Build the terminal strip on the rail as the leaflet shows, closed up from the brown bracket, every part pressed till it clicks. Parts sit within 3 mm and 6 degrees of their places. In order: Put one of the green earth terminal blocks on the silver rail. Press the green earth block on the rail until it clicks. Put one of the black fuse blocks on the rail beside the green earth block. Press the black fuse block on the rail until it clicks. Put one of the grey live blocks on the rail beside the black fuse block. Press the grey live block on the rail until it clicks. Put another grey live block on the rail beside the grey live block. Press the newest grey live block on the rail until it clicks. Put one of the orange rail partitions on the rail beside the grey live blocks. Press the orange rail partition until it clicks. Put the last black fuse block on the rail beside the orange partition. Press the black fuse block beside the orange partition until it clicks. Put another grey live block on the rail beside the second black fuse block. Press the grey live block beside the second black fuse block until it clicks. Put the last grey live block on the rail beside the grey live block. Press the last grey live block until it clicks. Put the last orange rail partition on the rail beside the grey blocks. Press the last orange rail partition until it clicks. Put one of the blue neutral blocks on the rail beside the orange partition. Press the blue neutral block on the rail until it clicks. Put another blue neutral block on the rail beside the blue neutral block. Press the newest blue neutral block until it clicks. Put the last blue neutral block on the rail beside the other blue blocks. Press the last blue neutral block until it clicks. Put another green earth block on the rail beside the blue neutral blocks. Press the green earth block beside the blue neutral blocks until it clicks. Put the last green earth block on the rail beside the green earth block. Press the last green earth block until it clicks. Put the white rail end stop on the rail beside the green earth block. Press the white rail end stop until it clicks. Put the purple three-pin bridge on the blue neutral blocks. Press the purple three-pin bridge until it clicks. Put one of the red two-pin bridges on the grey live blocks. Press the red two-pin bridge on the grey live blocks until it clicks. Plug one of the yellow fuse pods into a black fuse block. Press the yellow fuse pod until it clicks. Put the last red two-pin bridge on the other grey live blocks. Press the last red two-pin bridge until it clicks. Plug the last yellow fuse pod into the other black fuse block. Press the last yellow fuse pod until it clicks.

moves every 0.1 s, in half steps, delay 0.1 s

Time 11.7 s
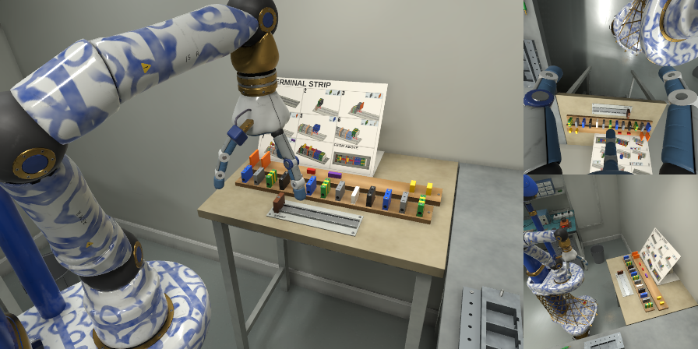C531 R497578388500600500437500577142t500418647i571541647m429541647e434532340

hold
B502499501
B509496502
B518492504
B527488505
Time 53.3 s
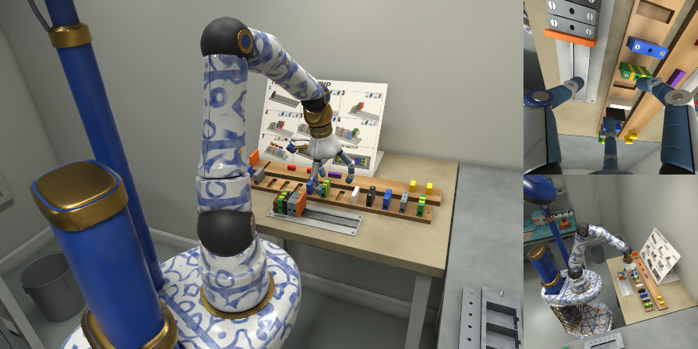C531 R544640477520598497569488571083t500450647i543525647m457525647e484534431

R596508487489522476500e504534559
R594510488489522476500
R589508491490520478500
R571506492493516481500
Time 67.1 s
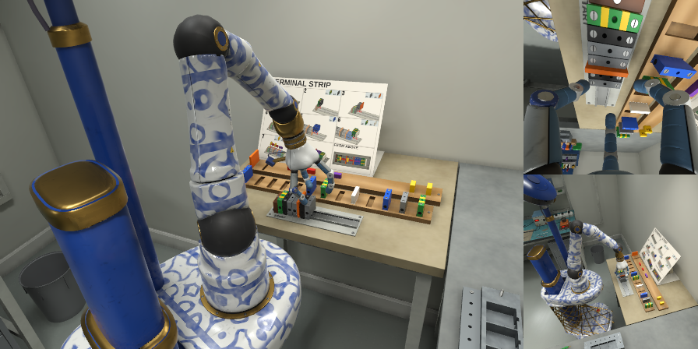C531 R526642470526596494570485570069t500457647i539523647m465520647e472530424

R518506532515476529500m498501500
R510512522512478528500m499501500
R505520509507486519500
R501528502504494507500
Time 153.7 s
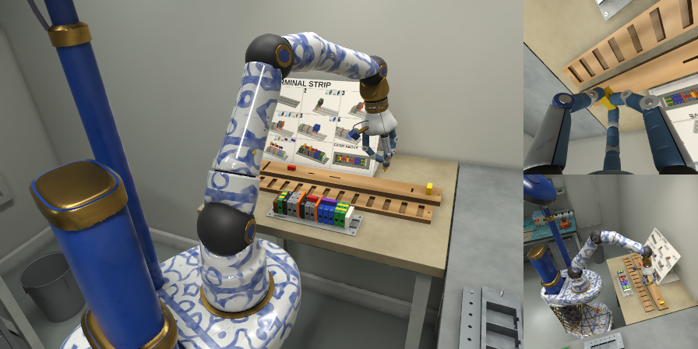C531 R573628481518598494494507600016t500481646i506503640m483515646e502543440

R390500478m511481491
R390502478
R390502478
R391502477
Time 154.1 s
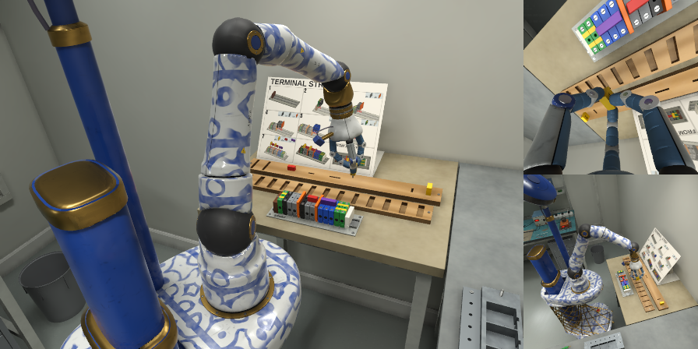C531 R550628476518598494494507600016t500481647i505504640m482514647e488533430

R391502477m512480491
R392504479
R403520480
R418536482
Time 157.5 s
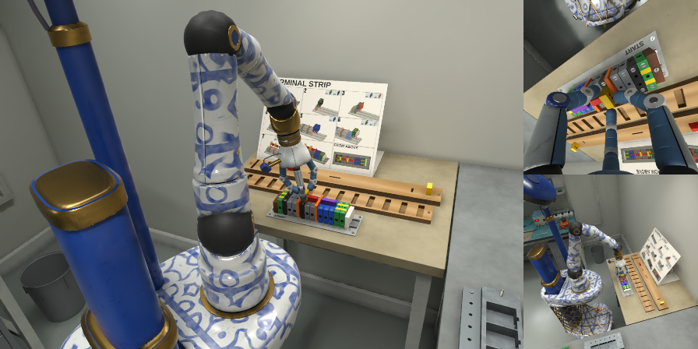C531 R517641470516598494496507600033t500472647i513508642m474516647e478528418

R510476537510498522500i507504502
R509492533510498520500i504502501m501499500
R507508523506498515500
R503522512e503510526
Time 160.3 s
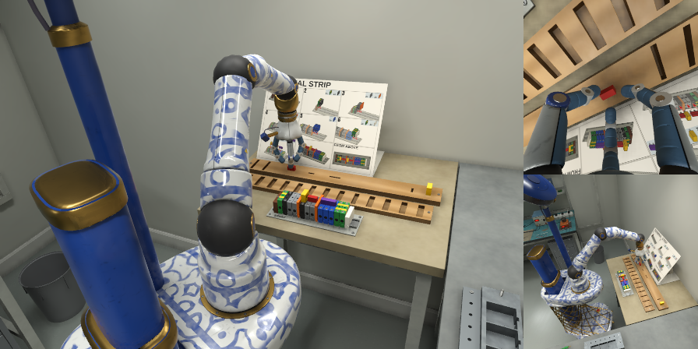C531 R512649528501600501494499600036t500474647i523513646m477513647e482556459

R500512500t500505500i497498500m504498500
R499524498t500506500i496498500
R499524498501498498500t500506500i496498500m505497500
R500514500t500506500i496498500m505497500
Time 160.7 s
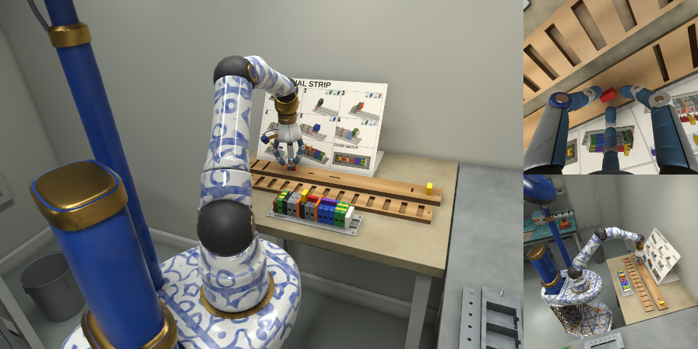C531 R512652528501600501494499600030t500478647i521512647m480512647e482557459

Rt500506500i496498500m505497500
Rt500506500i496498500m505497500
Rt500506500i496497500m505497500
Rt500506500i496497500m505497500
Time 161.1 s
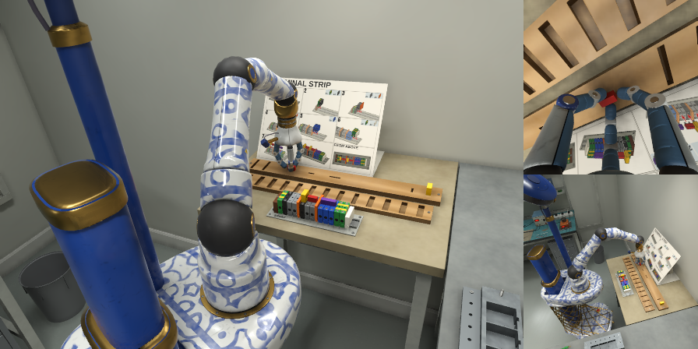C531 R512653528502600502493498600018t500485647i516510647m485509647e481557459

Rt500501499i496497500m501499499
R500498500t500503498i498499499m503498498
R500480500t500507497i495497497m507495496
R499458496t500510496i491495495m511493494
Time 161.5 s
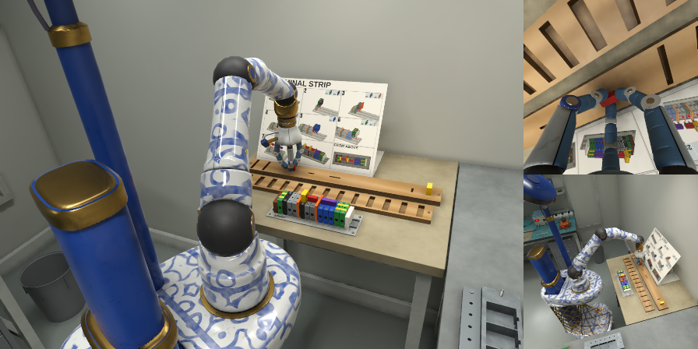C531 R512653528502600502493498600013t500487647i514508647m487508647e481556459

R500436477t500511495i489494494m513492493
R499426454
R497436426m512491493
R496460405498500501500
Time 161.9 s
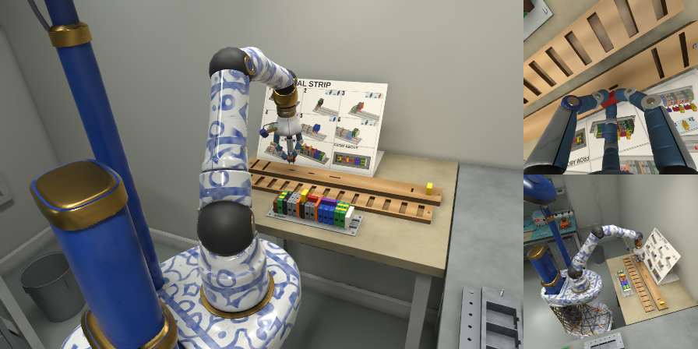C531 R512641523502600502493498600011t500489647i513507646m488508647e480549453

R497480395
R499492388
R499500388
R497502388496500501500
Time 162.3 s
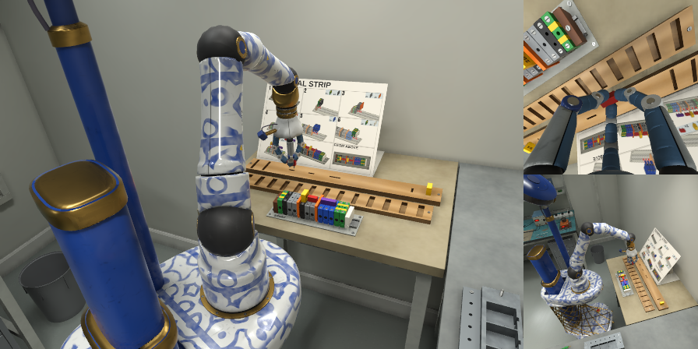C531 R512636502501600503493498600011t500489647i513507646m488508647e479536436

R498506392
R499512401
R499518425
R499520454
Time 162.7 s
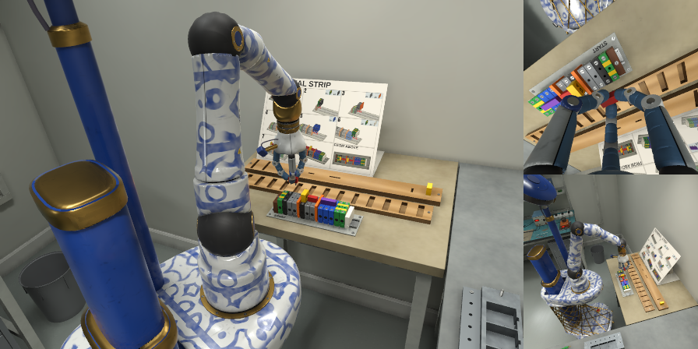C531 R511637479501600502494498600011t500489647i513507646m488508647e479528420

R500514479
hold
hold
hold
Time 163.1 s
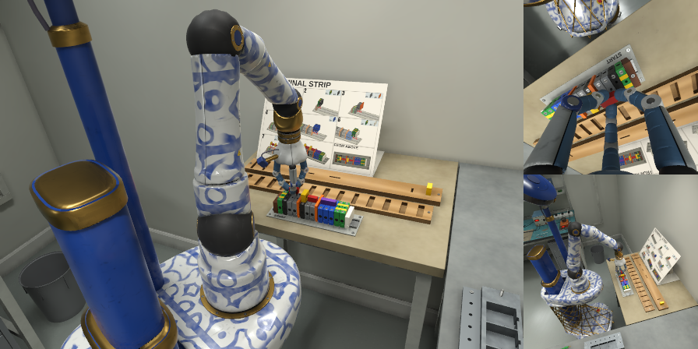C531 R511640473501600501494499600011t500489647i513507646m488508647e479527417

R502502499498500499500
R501506498497500497500
R501508498496500495500
R501506498
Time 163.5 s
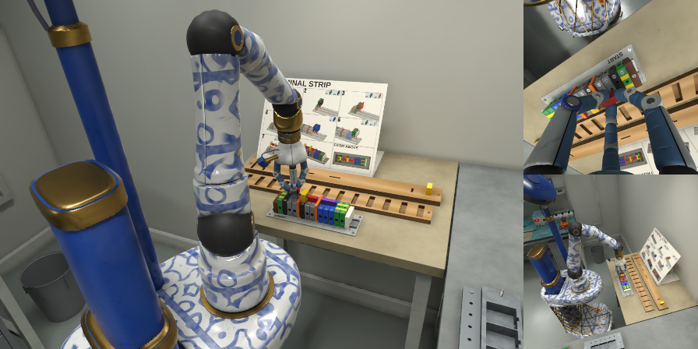C531 R511641473502600500493500600011t500489647i513507646m488508647e479528418

R501504498
R502506499
R500508500m511490493
R500500500
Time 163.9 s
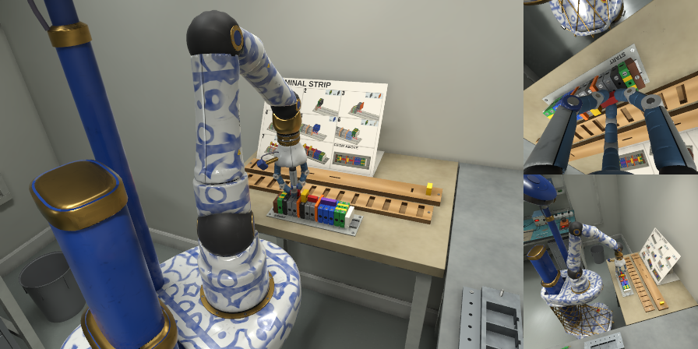C531 R512642473503600499494501600011t500489647i512507646m488508647e479528419

hold
hold
hold
hold
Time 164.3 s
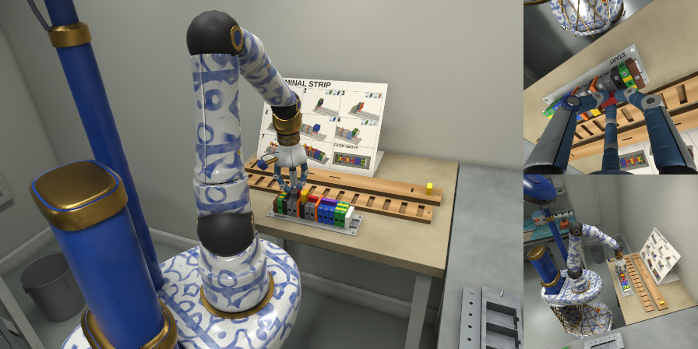C531 R512642473503600499494501600011t500489647i512507646m488508647e479528419

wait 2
R499500502
R497498503501502502500
R497496503
R498498501
R500504500
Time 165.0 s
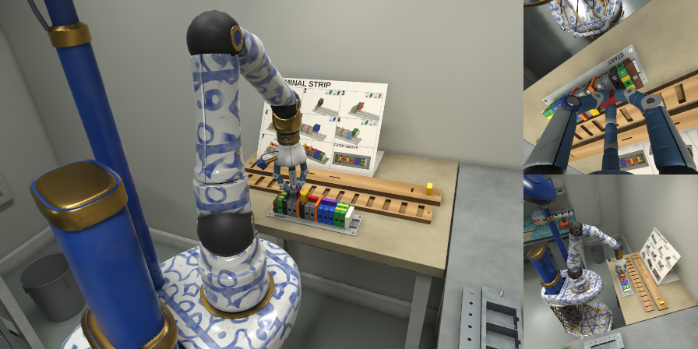C531 R511642473503600499494501600011t500489647i512507646m487508647e479528419

R500508500
R500510500
R500512500
R500512500
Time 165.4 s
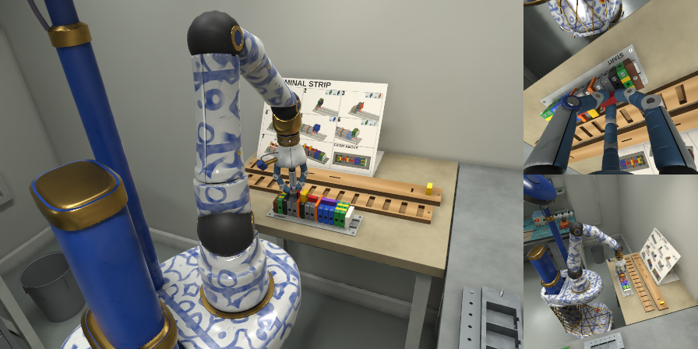C531 R511643473503600499494501600011t500489647i512507646m487508647e479528420

hold
R500502500
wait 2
R500500500t500506497i495497497m507494496
R500498500t500501500i499499500m501499500
Rt500499500i501500500m499500500
Rt500499500i501501500m499501500
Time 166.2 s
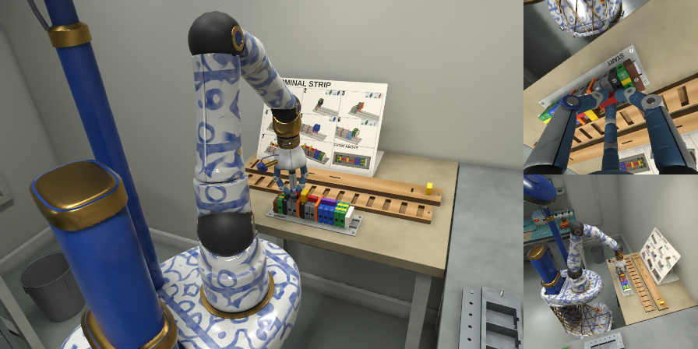C531 R511644473503600499494501600013t500487647i513508646m486508647e479528420

Rt500498499i502501499m499501499
R500498500t500498499m498501499
R500488500t500491499i507504500m494503499
R501478502t500487500i512507501m490506500
R503478518502500501500t500486500i513507501m489506500
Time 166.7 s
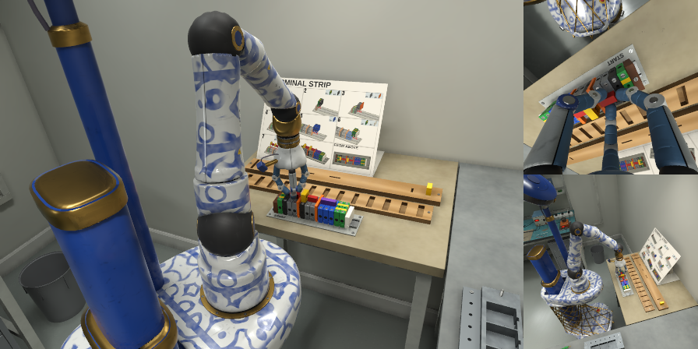C531 R511643473503600499494501600019t500483646i515509645m484509646e479528420

R504482536503500503500i508504501
R505492538503500503500
R504500528
R502514514
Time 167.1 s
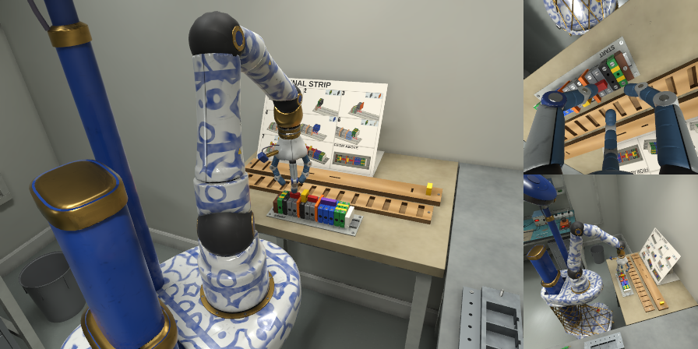C531 R512640480501600501494499600045t500470647i527515647m473515646e480529422

R499526504
R500526500
R500528500
R499526502t500497502
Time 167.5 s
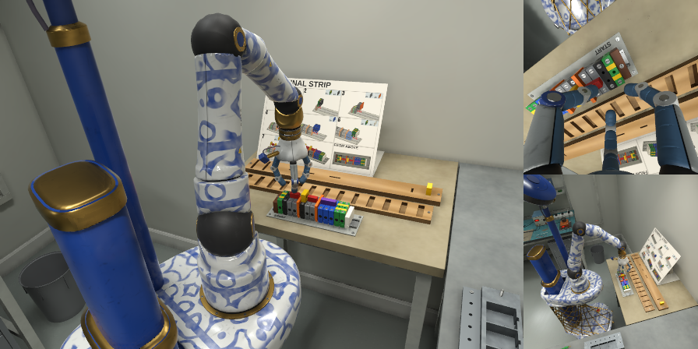C531 R512642480501600500494500600044t500471644i527515647m473516646e480530425

Rt500496503
R499524504t500496504
Rt500495505
R501518504t500490505i503502500m497502501
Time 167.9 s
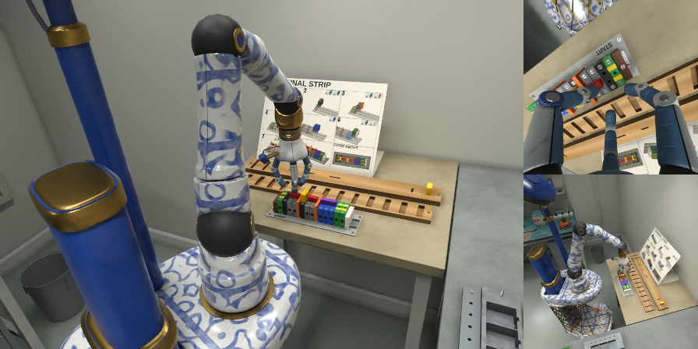C531 R512642480501600499494501600044t500471644i527515647m473516646e480530425

R505490503t500489505
R515462502t500488504i503502500m497502500
R550458500506500498500t500494501
R585472500501500496500t500502499
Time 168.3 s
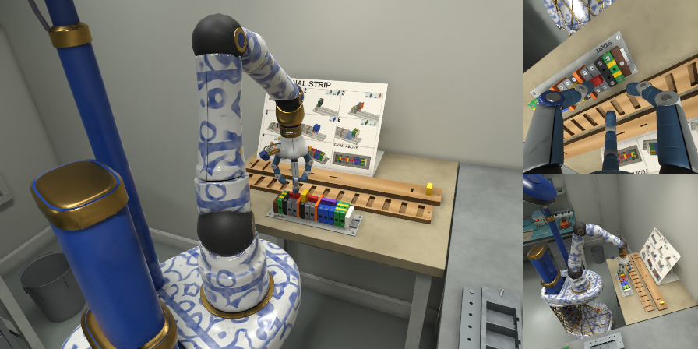C531 R515637481501600500494500600056t500461649i530517647m470517647e481529422

R607492503499500496500t500504498
R613498501499500496500t500504498
R612500499498500494500
R613500501498500492500e539528541
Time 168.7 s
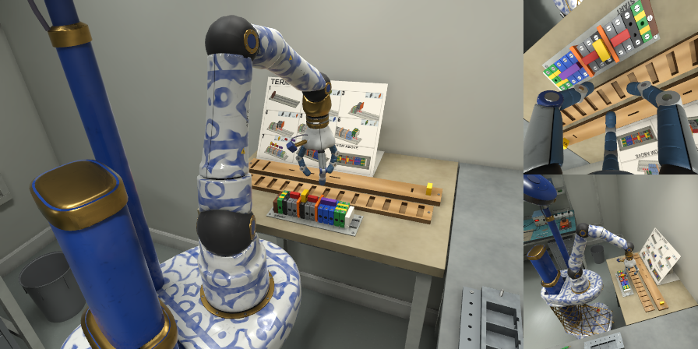C531 R534635481503600499494501600054t500464647i530517647m470518646e487532428

R613500501e543532540
R613500501500500494500
R613500501500500492500
R613500501498500492500
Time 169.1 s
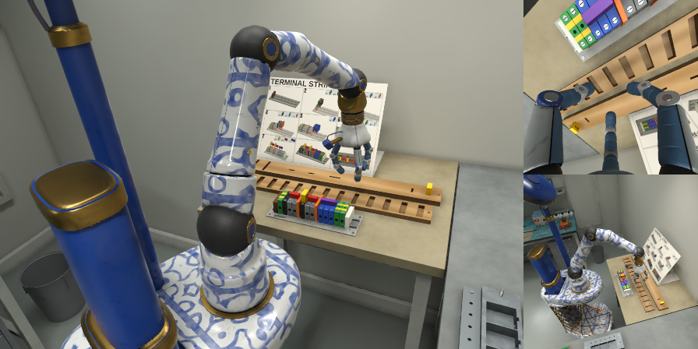C531 R559635481507600498494503600054t500465647i530517647m470518646e496539436

R613500501498500494500
R612502499498500494500
R612506499498500494500
R611514502498500492500
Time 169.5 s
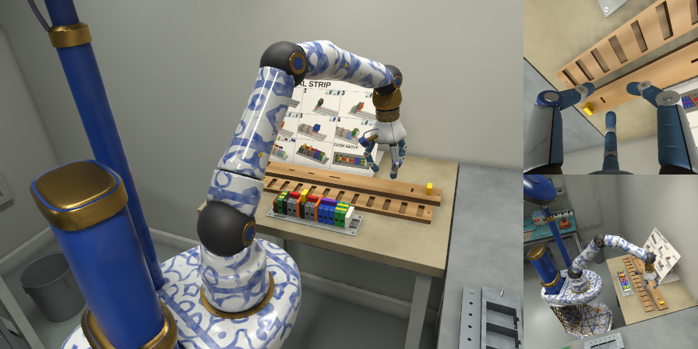C531 R583635480511599496494505600054t500465647i530517647m470518646e510549442

R601530502
R584546503500500494500
R554550501500500494500
R525544501
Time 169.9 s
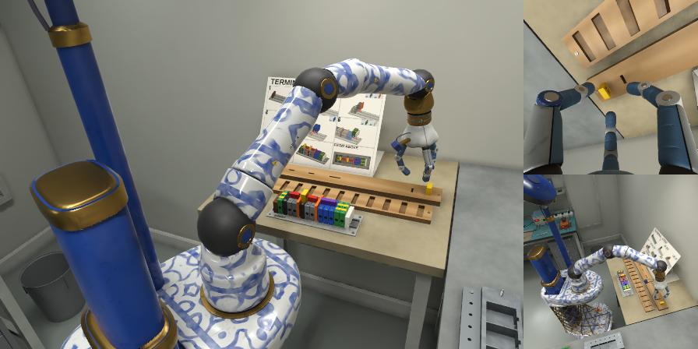C531 R604641480514599494495507600054t500465647i530517647m470518646e526565444

R505524503
R501510502
hold
hold
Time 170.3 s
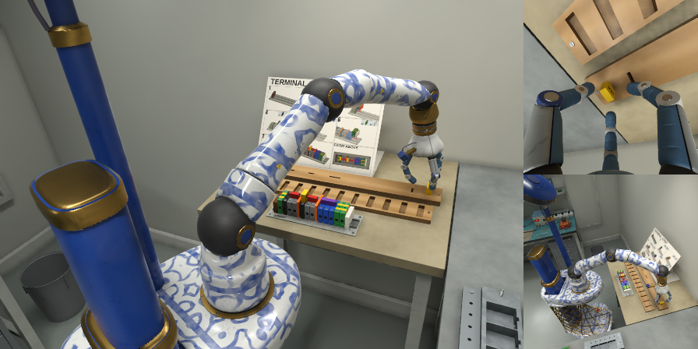C531 R607647481516599494495507600054t500465647i530517647m470518646e528569445

R500514500499500498500t500503500i497498500m502499500
R499526498497500497500t500509500i492496500m507496500
R499526498t500512500i489494500m510494500
R498516501t500512500i489494500m510494500
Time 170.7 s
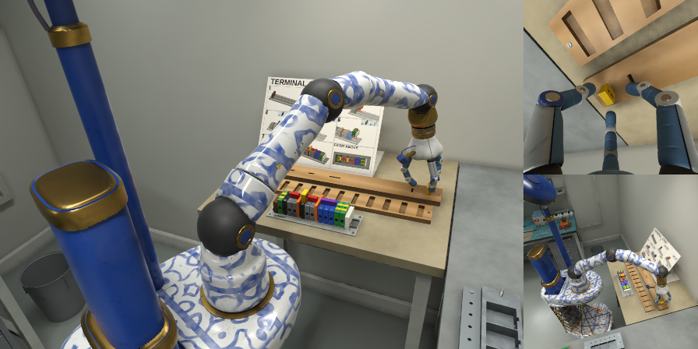C531 R607650481517598493495508600044t500470647i526515647m473516647e528570446

Rt500512500i489493500m510494500
Rt500510500i489493500m508495500
R500502500t500503498i497498498m504497498
R500500500t500507495i494497495m510492494
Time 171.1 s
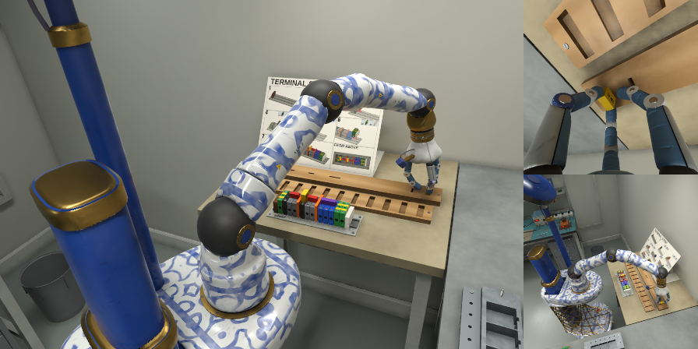C531 R607651480517598493495508600025t500479648i515508647m480513648e528570446

R498482501t500512493i490495492m516488490
R498458501t500513494i490495493
R490428501t500514494i492495495m515487491
R477412498i497498498m513485492e469456494
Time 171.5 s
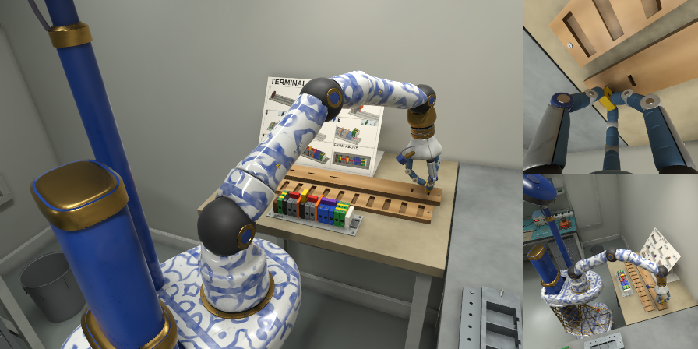C531 R607647481517598493495508600017t500480646i506504641m483514646e527569446

R451412497i497498499m512484492
R428426496
R409450495
R395472495m511483492
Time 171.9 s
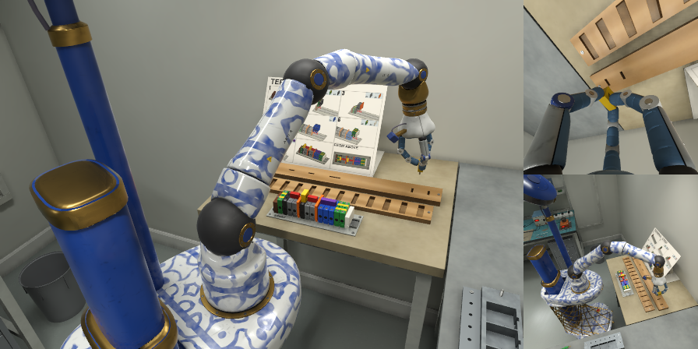C531 R598630480518598493495508600016t500480646i505503641m483514646e518556444

R388488495
R388496495
R388502495i497499498m511482492
R388502495
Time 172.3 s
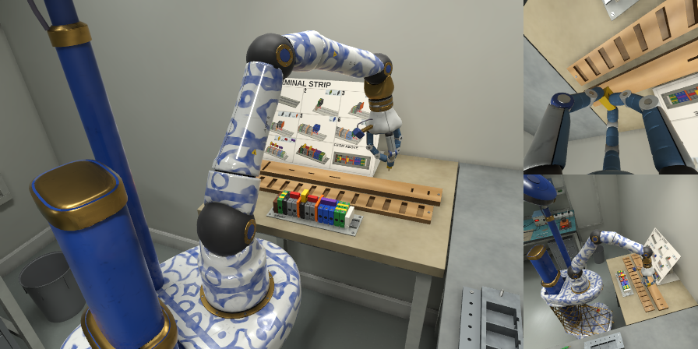C531 R575626479518598494495507600016t500480646i505503641m483514646e500542438

R388500495
R388500495
R390502494
R390502494i498500499m511481491
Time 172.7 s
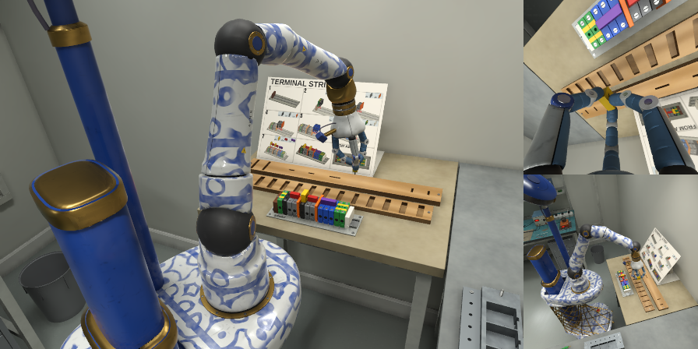C531 R551627478518598494495507600016t500480646i505503640m482513646e487533430

R390500494
R388500495
R391500496
R393506495
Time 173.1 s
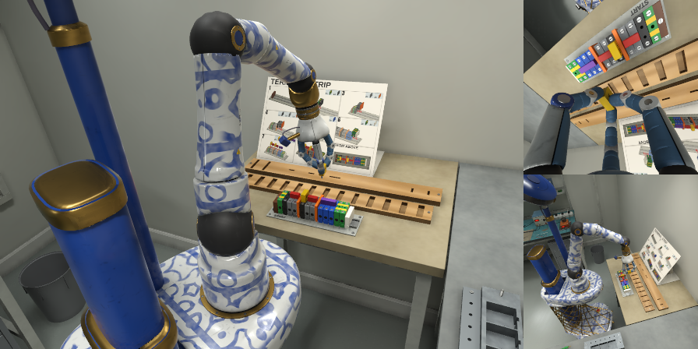C531 R528627477517598494495507600017t500479646i504504640m481512646e479528420

R407526495
R426546496
R456552498i499500500
R481544499e487508527
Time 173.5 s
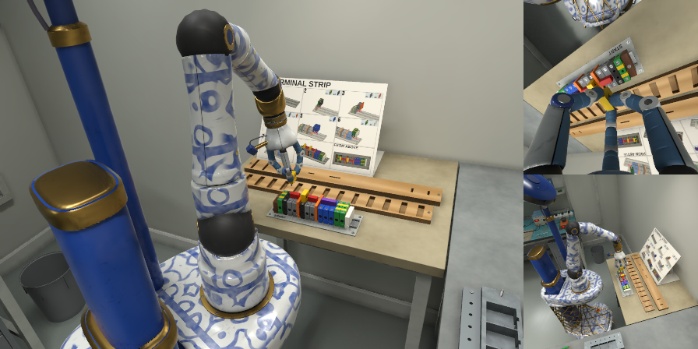C531 R506634476517598494495507600017t500479647i504504640m481512646e475527417

R496526499
hold
hold
hold
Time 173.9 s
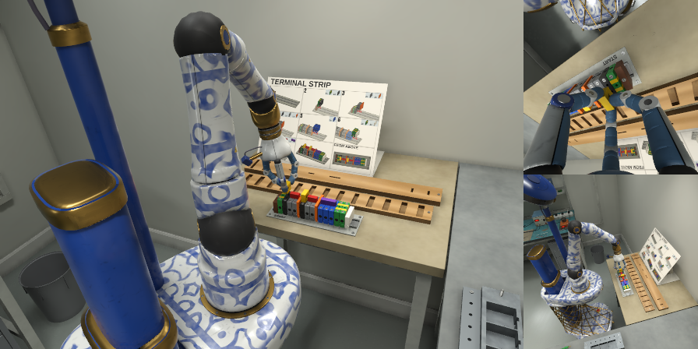C531 R505639476516598493495507600017t500479647i504504641m481512646e473528420

hold
R500504500i500499500
R500506500499498498500
R500506500
hold
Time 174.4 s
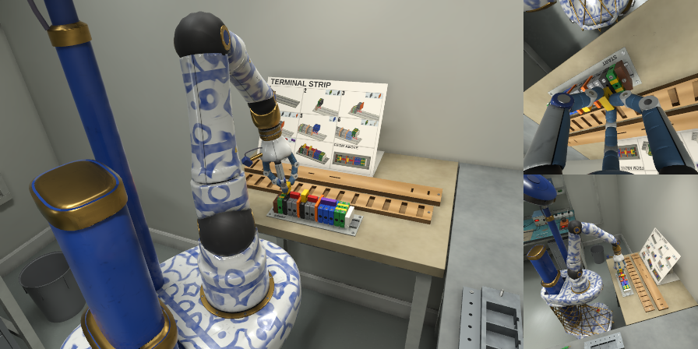C531 R505640476517598494495507600017t500479647i505504641m481512646e473528420

R501504498
R501508498
R500512500
R501512502
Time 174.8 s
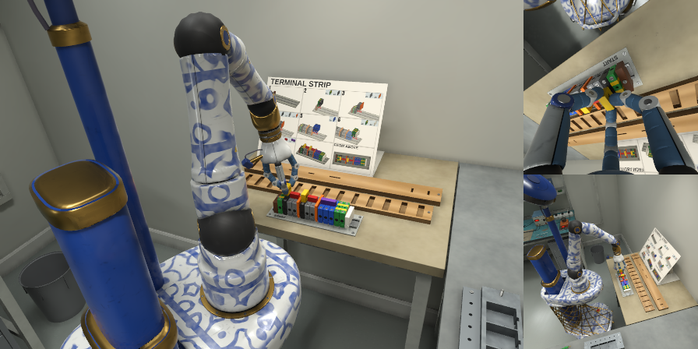C531 R505641476517598493494508600017t500479647i505503641m481512646e473528421

R500510500
hold
hold
R500498500t500513495m514487493
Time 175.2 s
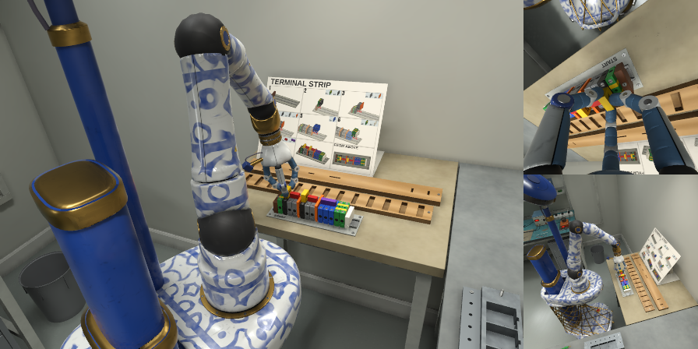C531 R505643476517598493494508600017t500479647i505503641m481512646e473529422

Rt500506498m506493497
R500498500t500499500m500499500
Ri501501500m499500500
Rt500499499i502501500m498500499
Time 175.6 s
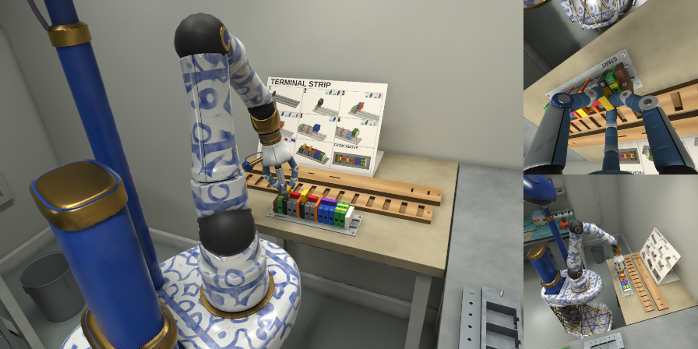C531 R505643476517598493494508600018t500478647i505503641m480513647e473529422

R500496500t500499499i503502500m498500499
R500486500t500496500i504502501m497501500
R501476504501500504500t500491500i515508504m491504500
R506470519506500513500i517509504m493503500
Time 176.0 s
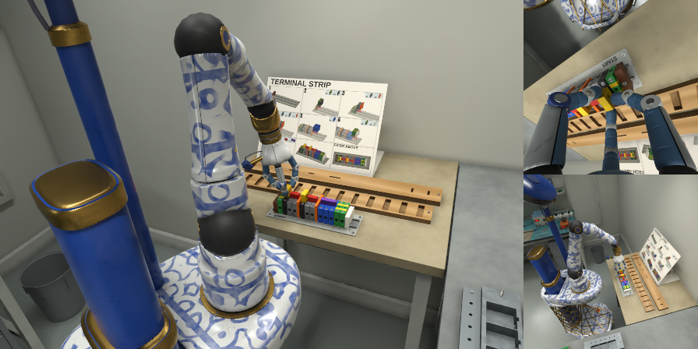C531 R505641476517598493494508600025t500475647i508505641m477514646e474528420

R509472533510502522500t500496500i515508504m496502500
R510488535510500522500i509505502m501499500
R507504525509500518500
R506520513i503502501
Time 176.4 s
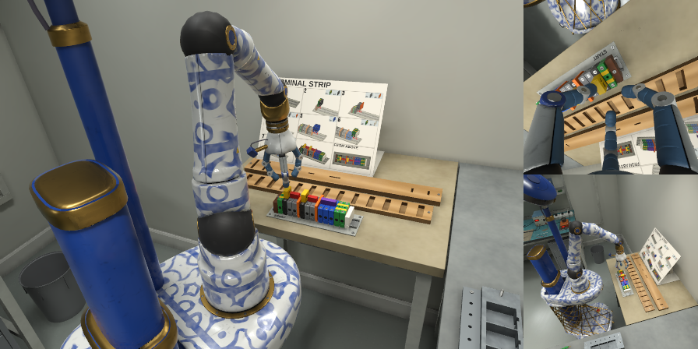C531 R507637482503600499494501600045t500469647i525514646m472516646e477529422

R503528503
R500526500
R500528500
R499528502t500497502
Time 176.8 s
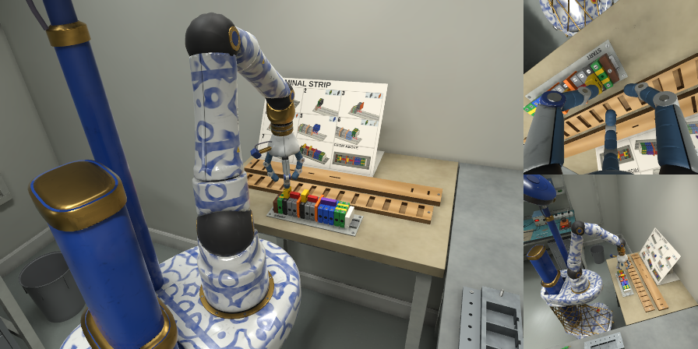C531 R507639483501600500494500600044t500471645i527515646m473515646e478530424

Rt500497503
R499524504t500496504
hold
R499518502t500491504i504502500m496502500
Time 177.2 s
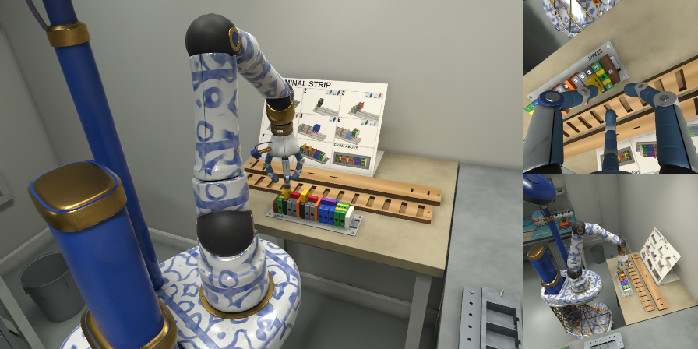C531 R507640483501600499494501600044t500471644i527516646m473515646e477530425

R499488502t500483504i509505500m491505500
R498452499t500475503i513507500m487508500
R488420481t500476500i515509500m484509500
R476410461t500485498i516509500m484510500
